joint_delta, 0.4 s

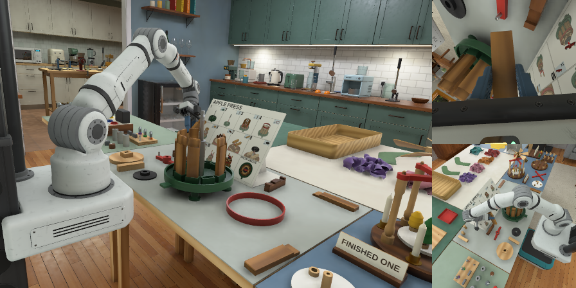R joints -29 49 74 -19 94 -75, 554 197 140, -35 -56 -75, 84 17 -51, 35. Torso joints 409. Base. Camera -151 -797 428, 63 73 -26, 77 -63 7

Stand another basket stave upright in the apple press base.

R582467558483518798490 B500500500
